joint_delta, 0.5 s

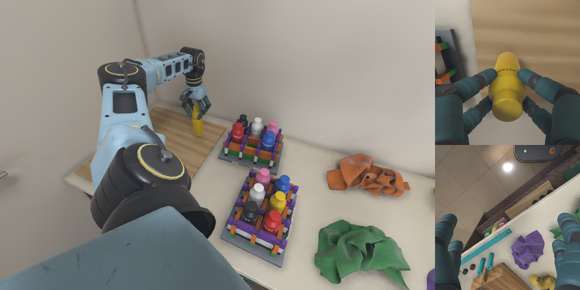R joints -8 126 23 119 -53 83 127, 379 -283 1231, 0 0 -100, 0 100 0, 112, tips 19 -66 131, 19 66 131, -19 66 131, -19 -66 131. L joints 50 91 -61 58 -83 81 93, 329 703 1040, 0 0 -100, -60 80 0, 21, tips 19 18 130, 19 -19 130, -19 -21 130, -19 21 131. Torso joints 819. Base. Head 62 45. Camera 91 74 1521, 33 62 -71, 88 -47 0

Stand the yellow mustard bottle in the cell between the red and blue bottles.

R499500500499500500500500 L599465634613378699655485t500487495i500521491m500521492r500479491 B500500500
